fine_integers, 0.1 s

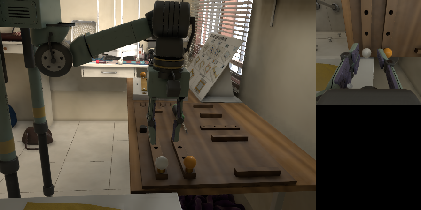R 554 -331 105, 0 0 -100, 100 5 0, 40. Base. Camera 493 -881 366, 7 94 -33, 100 -6 5
55408,-33067,10539,-21599,-22789,-60,3996,0,0,0

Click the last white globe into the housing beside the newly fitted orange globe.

55007,-35437,9139,-21668,-22841,-27,3997,1,-2,0
